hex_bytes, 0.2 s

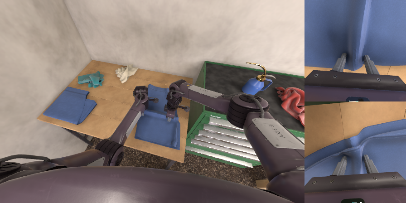R 119 717 386, 0 100 0, -25 0 -97, 47. L -62 717 432, 0 100 0, -25 0 -97, 49. Base. Head 6 54. Camera 1514, 0 81 58, 100 0 0

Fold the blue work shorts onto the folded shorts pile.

8018037FF7E78037FF9A68017FD80B8078047F4955800800800800800
